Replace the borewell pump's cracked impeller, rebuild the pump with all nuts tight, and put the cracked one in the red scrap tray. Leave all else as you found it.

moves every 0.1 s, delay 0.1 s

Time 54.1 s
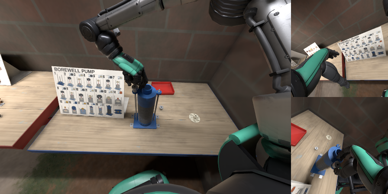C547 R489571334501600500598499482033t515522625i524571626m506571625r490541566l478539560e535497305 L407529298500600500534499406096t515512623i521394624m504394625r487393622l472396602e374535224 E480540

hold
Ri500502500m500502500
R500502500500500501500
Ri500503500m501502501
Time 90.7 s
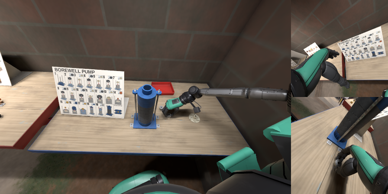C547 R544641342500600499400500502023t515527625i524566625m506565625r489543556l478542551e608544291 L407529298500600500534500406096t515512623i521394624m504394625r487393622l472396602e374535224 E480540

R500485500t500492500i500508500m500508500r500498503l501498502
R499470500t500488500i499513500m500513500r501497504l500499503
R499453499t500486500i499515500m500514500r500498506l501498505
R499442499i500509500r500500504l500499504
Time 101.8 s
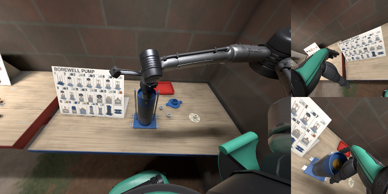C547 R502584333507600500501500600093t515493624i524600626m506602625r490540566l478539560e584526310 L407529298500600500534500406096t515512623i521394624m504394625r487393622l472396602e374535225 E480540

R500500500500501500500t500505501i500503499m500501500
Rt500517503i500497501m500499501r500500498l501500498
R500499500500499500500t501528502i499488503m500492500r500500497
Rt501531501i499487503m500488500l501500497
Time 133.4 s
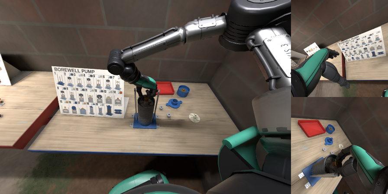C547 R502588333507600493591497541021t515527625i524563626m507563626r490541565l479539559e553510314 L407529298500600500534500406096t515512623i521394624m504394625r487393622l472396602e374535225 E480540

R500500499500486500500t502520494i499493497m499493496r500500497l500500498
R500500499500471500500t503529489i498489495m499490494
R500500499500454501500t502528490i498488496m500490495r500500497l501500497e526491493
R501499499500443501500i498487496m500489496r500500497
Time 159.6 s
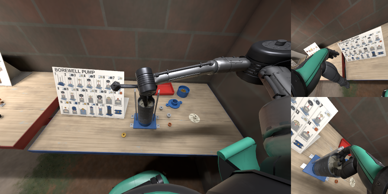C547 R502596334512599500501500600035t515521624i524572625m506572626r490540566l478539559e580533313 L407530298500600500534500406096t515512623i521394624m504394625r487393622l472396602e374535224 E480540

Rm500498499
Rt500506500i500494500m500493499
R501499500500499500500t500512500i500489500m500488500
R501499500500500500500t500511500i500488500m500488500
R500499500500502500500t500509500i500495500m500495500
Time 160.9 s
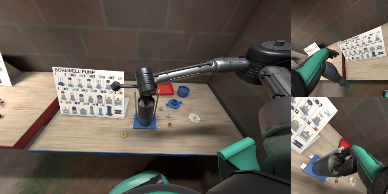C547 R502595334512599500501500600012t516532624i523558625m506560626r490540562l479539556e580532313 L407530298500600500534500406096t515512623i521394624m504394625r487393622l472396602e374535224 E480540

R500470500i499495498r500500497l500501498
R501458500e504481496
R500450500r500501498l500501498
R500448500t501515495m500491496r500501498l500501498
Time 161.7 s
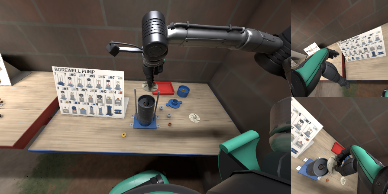C547 R507565336512599500504500600011t515532624i523558625m506560626r490541557l478541551e587523308 L407529298501600500534500406096t515512623i521394624m504394625r487393622l472396602e374535224 E480540

R560505527500508500500t500515495i499495498m499490495r500501499
R560511527500508500500t501517494i499494498m499489495r500502499
R559517526500507499500t501519494i499493498m499488495
R558520526500507499500
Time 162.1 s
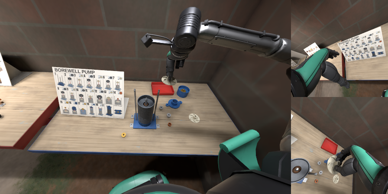C547 R531566347511599498515501599011t515532624i524558625m506560626r490543556l478542551e603529296 L407530298500600500534500406096t515512623i521394624m504394625r487393622l472396602e373535224 E480540

R557524526501508500500
R556529525501508500500m500488494
R553533524500507500500
R550537523500507500500
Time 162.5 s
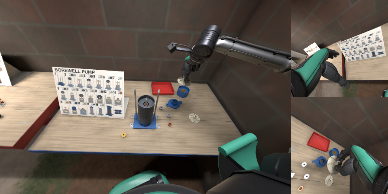C547 R559578359512599496526501596011t515532624i524558625m506560626r490543556l478542551e614536281 L407529298500600500534500406096t515512623i521394624m504394625r487393622l472396602e374535224 E480540

R547541522501508500500
R545546521501508500500
R540551519501508500500
R535555517501507500500
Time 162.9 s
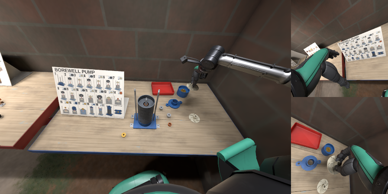C547 R579596367511599495537501593011t515532624i524558625m507560626r490543556l478542551e616539278 L407529298500600500534500406096t515512623i521394624m504394625r487393622l472396602e374535224 E480540

R528559514501507500500
R522563511501508500500
R514563507501508500500e487506524
R508561504501507500500
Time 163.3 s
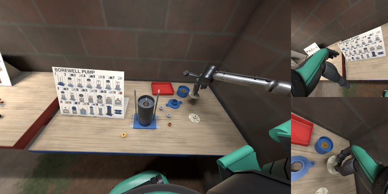C547 R591621372511599494546501589011t515532624i524558625m507560626r490543556l478542551e612541285 L407529298500600500534500406096t515512623i521394624m504394625r487393622l472396602e374535224 E480540

R503547503501505500500
R500534500
R499518500
R499509500
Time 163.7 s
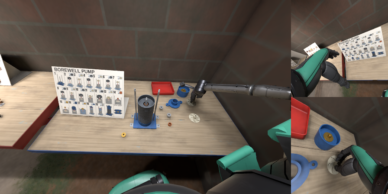C547 R593638373510599493551500586011t515532624i524558625m507560626r490543556l478542551e608543290 L407529298500600500534500406096t515512623i521394624m504394625r487393622l472396602e374535224 E480540

R499505500t501514496i499498499m499491496
Rt501516495i499497499m499490496
Rt502518494i499496499m499489495
Rt502520493i499495498
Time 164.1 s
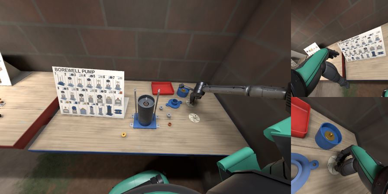C547 R593639374511599494551500586011t515532624i523558625m506559625r490543556l478542551e608544292 L407529298500600500534500406096t515512623i521394624m504394625r487393622l472396602e374535225 E480540

Rt502519493
Rt501509497i500498499m500495498
R499504499500499500500t500499500i500501500m501500500
Rt500499500m500501500
R499503499499501500500t500499500i500502500m500502500
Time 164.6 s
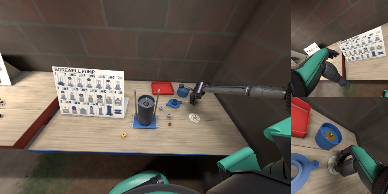C547 R593639374511599494551499586012t515531624i524558624m506560625r490543556l478542551e608544291 L407529298500600500534500406096t515512623i521394624m504394625r487393622l472396602e374535225 E480540

Rt500498500i500503500m500502500
R500500500500499500500t500497500i500504500m500503500
R500491500t500490500i500512501m500509500r500500503l500500502
R500477500t500484500i500519501m500514500r500498506l501498505
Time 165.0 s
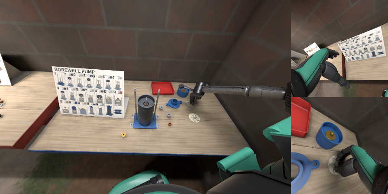C547 R592640373511599494550500586019t515528624i523561624m506564625r490543556l478542551e608544291 L407529298500600500534500406096t515512623i521394624m504394625r487393622l472396602e374535224 E480540

R498459500500498500500t500483500i500520501m500517500r500497507l500499503
R496444498500495500500t500484500i500517500m500517500r500499504l501498505
R490434495500493500500t500485500i500515500m500517500r500500502
R483431492500492500500t500484500i500515500m500517500r500500502
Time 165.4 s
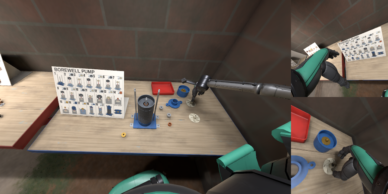C547 R592625373511599494548500588057t515510624i523583625m506582625r490541563l478540556e612541285 L407529298500600500534500406096t515512623i521394624m504394625r487393622l472396602e374535224 E480540

R474433489500491500500t500484499i500516500m500517500r500499503l500500502
R467437485499491500500t500488499i500512499m500513500r500500502
R459443481499492500500r500500501
R452449479499492500500
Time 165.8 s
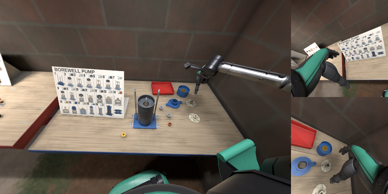C547 R580594368511599496536499593096t515489623i524605625m506605626r490541566l479539559e616538277 L407529298500600500534500406096t515512623i521394624m504394625r487393622l472396602e374535225 E480540

R447456476499492500500
R443462474499491500500
R439469472499491500500e486488525
R437475472499492500500e481484530
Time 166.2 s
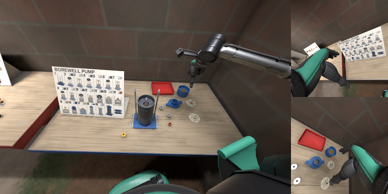C547 R558577358512599498525499597096t515488623i524605624m506606625r490541566l479539560e613535284 L407529298500600500534500406096t515512623i521394624m504394625r487393622l472396602e374535224 E480540

R435480471499492500500e476482534
R434485470499492500500e470482536 Le500500501
R434489470499492500500e464480536
R434494470499492500500
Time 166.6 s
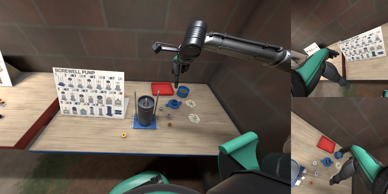C547 R530569346512599499514500599096t515488623i524605624m506606625r490541566l479539560e601528298 L407529298500600500534499406096t515512623i521394624m504394625r487393622l472396602e374535224 E480540

R436500471500492500500
R440509472500492500500
R457521480499494500500
R480534491e482506511
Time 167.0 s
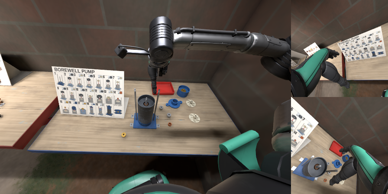C547 R504571335513599500502499600096t515488623i524605624m506606625r490541566l479539560e582524311 L407529298500600500534500406096t515512623i521394624m504394625r487393622l472396602e374535224 E480540

R496543498
R501545500
R501541500500500501500
R501534500
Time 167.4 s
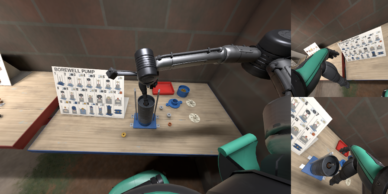C547 R502588334513599499501500600096t515488623i524605624m506606625r490541566l479539560e580530312 L407529298500600500534500406096t515512623i521394624m504394625r487393622l472396602e373535224 E480540

R500523500
R500512500
R500505500
hold
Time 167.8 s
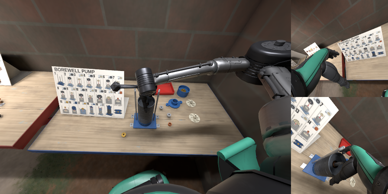C547 R502597334513599500501500600096t515488623i524605624m506606625r490541566l479539560e580533313 L407529298500600500534500406096t515512623i521394624m504394625r487393622l472396602e374535224 E480540

hold
Rt500503501i500499500
Rt500509501i500494501m500494500
R500499499500499500500i500489501m500489500
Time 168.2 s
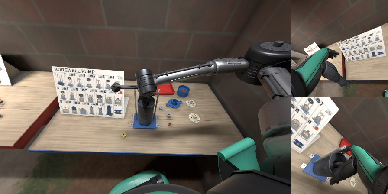C547 R502597334513599500501500600096t515490624i524604625m506606625r490541566l479539560e580533313 L407529298500600500534500406096t515512623i521394624m504394625r487393622l472396602e374535224 E480540

R500499499500500500500i500494500m500489500
R501499500500502500500t500499500i500496500m500495500
R500500500500501500500t500505501i500499500m501500500
R500500500500498500500t500515502i500496501m500497500r500500498l500500498
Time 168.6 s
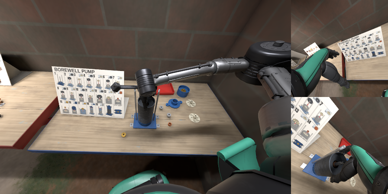C547 R502597334512599500502500600087t515494624i524596625m506596625r490541566l479539560e580533313 L407529298500600500534500406096t515512623i521394624m504394625r487393622l472396602e374535224 E480540

Rt501523501i500492501m500493500r500500497e501496499
R501497500500500500500t501522501i499489502m500489500r500500497l501500497
R500488500r500500497
R500477500i499488501m500488500r500500497l501501498
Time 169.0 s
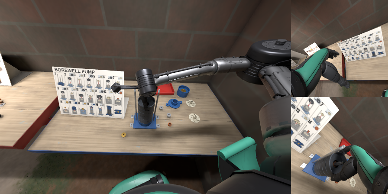C547 R502596334513599500501500600083t515499625i524596626m506597625r490541563l479539557e580532313 L407529298500600500534500406096t515512623i521394624m504394625r487393622l472396602e374535224 E480540

R500463500r500500497l501501498
R500452500r500500497l500500498
R500447500t500521501l500500498e502479496
R500446502500499500500r500501497l500500498e504477494
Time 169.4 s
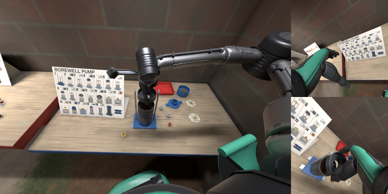C547 R502580334512599500501500600082t515499625i524596625m506597625r490541559l479540554e582528312 L407529298500600500534500406096t515512623i521394624m504394625r487393622l472396602e374535224 E480540

R501446513500489500500
R503448527500477500500l500501498
R506461545500470500500
R507478559500468501500t501522501r499501499
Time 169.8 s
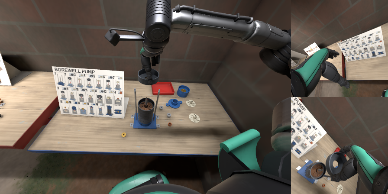C547 R503558341512599502480500598082t515498625i524595626m506596626r490541557l479541552e586521308 L407529298500600500534500406096t515512623i521394624m504394625r487393622l472396602e374535224 E480540

R507504560500467501500
R505528552501467501500e512518496
R504551534501467501500e511522496
R503565518501468501500e512525495
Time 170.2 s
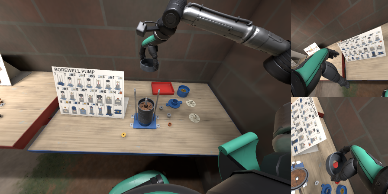C547 R505565365510599507433501574082t515498625i524595626m506596626r490542556l478541551e593528305 L407529298500600500534500406096t515512623i521394624m504394625r487393622l472396602e374535224 E480540

R502573508501468501500e508526497
R501574505501468502500e502526500
R501575504500467502500e495527504
R501575502500467501500e489528507
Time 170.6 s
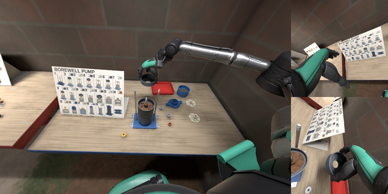C547 R506591368505599511409500542082t515498625i524595626m506596626r490542556l478541551e594536305 L407529298500600500534500406096t515512623i521394624m504394625r487393622l472396602e374535224 E480540

R501576501500468501500e483532509
R500574501501468501500e477535510
R500570501501469501500e470536511
R500563500501472501500
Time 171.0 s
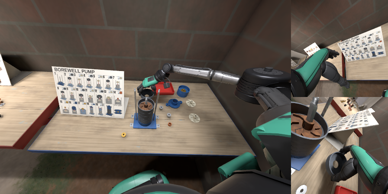C547 R506622369499599512400500496082t515498625i524595626m506596626r490542556l478541551e587549308 L407529298500600500534500406096t515512623i521394624m504394625r487393622l472396602e374535224 E480540

R500546499501482500500
R500528499
R501513500
R501507500
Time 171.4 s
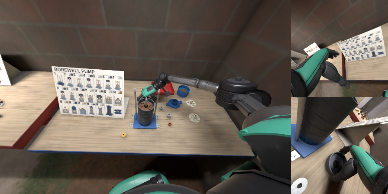C547 R506640369497599512403500475082t515498625i524595626m506596626r490542556l478541551e577560311 L407529298500600500534500406096t515512623i521394624m504394625r487393622l472396602e374535224 E480540

hold
R500502500
hold
Rt502521501r500501499l500501500
Rt501516501i499492501m500492500r500501500
Rt500505500i500497500m500497500r500500501l501500500
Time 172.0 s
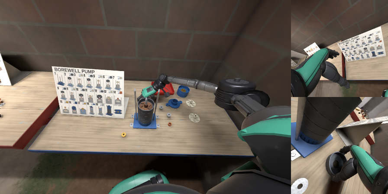C547 R506640369497599512403501476083t515498625i524596626m506596626r490543556l478542551e576561311 L407529298500600500534500406096t515512623i521394624m504394625r487393622l472396602e374535224 E480540

R501502500500499501500t500499500i500501500m500501500r500499500l500499500
R501501500500500501500t500499500i500501500
R500501499499501500500t500499500i500502500m500502500
R500500499t500498500i500502500m500502500
R500499500500499500500t500495500i500505500m500506500r500500502l501500501
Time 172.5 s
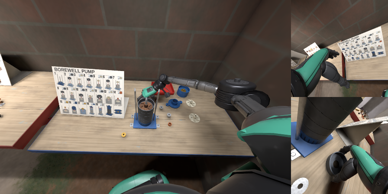C547 R506641369497599512403500476087t515496624i524597625m506598625r490542556l478541551e576561311 L407529298500600500534500406096t515512623i521394624m504394625r487393622l472396602e374535224 E480540

Rt500493499i500507499m500507500r500500504
R500497500500501500500r500499507l501499505
R500488499l500499504
R500479500500500500500m500501500r500500503l500499502
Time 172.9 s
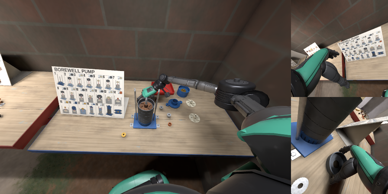C547 R506640369497599512403500476096t515489623i524605625m506605626r490541560l478541553e576561311 L407529298500600500534500406096t515512623i521394624m504394625r487393622l472396602e374535224 E480540

R501483500r500500502l501499503
R500492500r500500502
hold
Rr500500501l500500502
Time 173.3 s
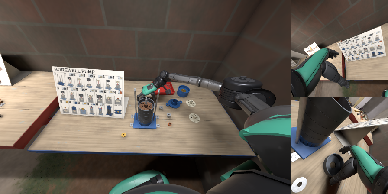C547 R506634369497599512403500476096t515488623i524605624m506606626r490541564l479539558e579558311 L407529298500600500534500406096t515512623i521394624m504394625r487393622l472396602e374535224 E480540

Rt500502501i499494501m500498500r500499501
R500497500t500508501i499488501m500492500
R500491499500501500500t500511501i500486501m500489500
R500473499500510500500t500512501i500488500m500489500e515483498
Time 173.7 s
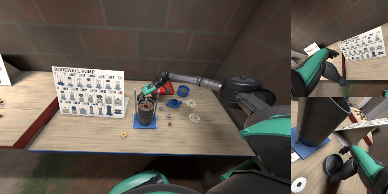C547 R506634369497599512403500476089t515494624i523595626m506601626r490540566l479539560e579558311 L407529298500600500534500406096t515512623i521394624m504394625r487393622l472396602e374535224 E480540

R500455499500519500500t500512500i500489500m500489500e525473494
R500440498500527500500t500511500i500489500m500488500e529466491
R500432496500531499500t500511500i500489500m500488500e527465489
R499428496499533500500t500511500i500490500m500488500e524466488
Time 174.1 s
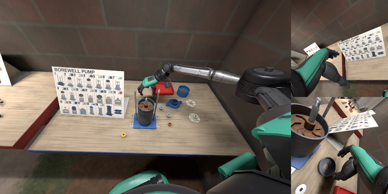C547 R506614369501599513400500505059t515509625i524580626m506585626r490540566l479539560e587549308 L407529298500600500534500406096t515512623i521394624m504394625r487393622l472396602e374535224 E480540

R498428495499533500500t500510500i500495500m500488500e517470490
R499430493499533500500t500508500i500496500m500494500e511473492
R499429491499534499500t500503500m500496500
R498430487499534499500t500499500
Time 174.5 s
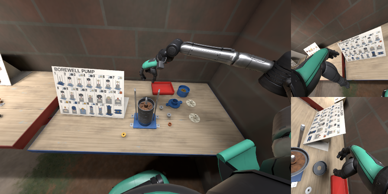C547 R506584366506599511413499550038t515520625i523572626m506573626r490540566l479539560e595536304 L407529298500600500534500406096t515512623i521394624m504394625r487393622l472396602e374535224 E480540

R497432481499533499500t500505499i500497499m500496499r500500499l500500499
R496441469499533499500t500502500i500500499m500500499r500501500l501500500
R495455456499534499500i500501500m500501500l501500500e488473503
R494483445500534499500r500500501l500500501e484477505
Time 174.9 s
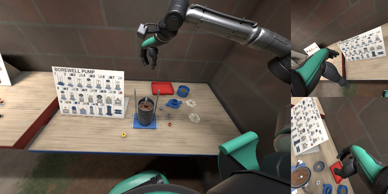C547 R504556353510599506452499588034t515522625i523571625m506572625r490541566l479539559e592523304 L407529298500600500534499406096t515512623i521394624m504394625r487393622l472396602e374535224 E480540

R494512441499533499500e480486509
R495539455499532499500e476496514
R497555473498529499500
R498560488498518499500
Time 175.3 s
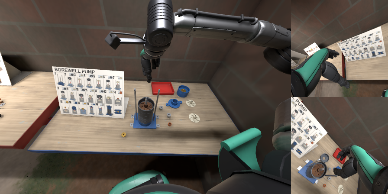C547 R502564336511599503490498600035t515522625i524572625m506572625r490540566l479539560e587520307 L407529298500600500534500406096t515512623i521394624m504394625r487393622l472396602e374534224 E480540

R499556496499507499500
R500554499
R501552499e495518505
R500546499499500500500e495516504
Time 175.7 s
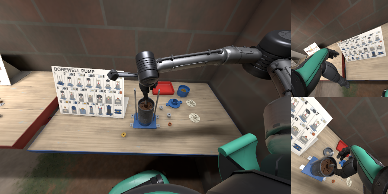C547 R502588334512599500501500600035t515522625i524572625m506572625r490540566l479539560e581527312 L407529298500600500534500406096t515512623i521394624m504394625r487393622l472396602e374535224 E480540

R500536499e495513503 Le500502501
R500523499e498509502
R500511500
hold
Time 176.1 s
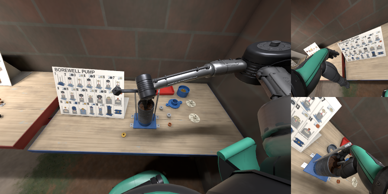C547 R502602334512599499501500600035t515522625i524572625m506572625r490540566l479539560e579533313 L407529298500600500534500406096t515512623i521394624m504394625r487393622l472396602e374535224 E480540

hold
hold
Rt500507500i500495500m500494500
R500500500500499500500t500512500i500489500m500489500
R500500500500500500500t500513500i500488500m500488500
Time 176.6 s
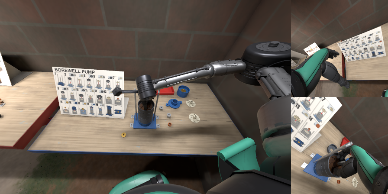C547 R502602334512599500501500600032t515523625i524571625m506571625r490540566l479539560e579534313 L407529298500600500534500406096t515512623i521394624m504394625r487393622l472396602e374535225 E480540

R501500500500502500500t500503499i500499499m500499499
R501499500500501500500t501507497i500500499m500500498r500500498l500500498
R500500500500499500500t501514494i499497498m500496497r500500497l501500497
Rt502519493i499493498m500493497r500500497
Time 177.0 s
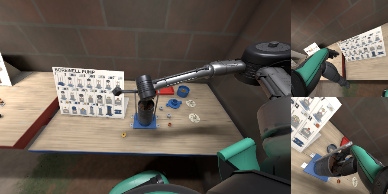C547 R502602334512599499502500600017t515531624i524563625m506563624r490540566l478539560e579534314 L407529298500600500534500406096t515512623i521394624m504394625r487393622l472396602e374535225 E480540

R500499501501501500500t501517494r500500497l501501497
Rm499493498r500500497
R500498502500500500500r500500497l500500498
R500491501t501517495i499495499r500500497l500500498
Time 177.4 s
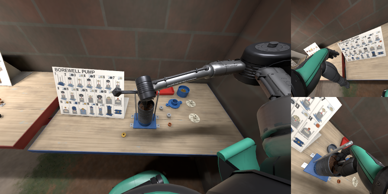C547 R502602333512599500502500600012t516533623i523560624m506562624r490540562l479540556e579534314 L407529298500600500534500406096t515512623i521394624m504394625r487393622l472396602e374535225 E480540

R501481501l500500498
R501468501t500518494i499494498m500493497r500501497l500501498
R501459502m500492497l500501498e504483496
R501454502e505479495
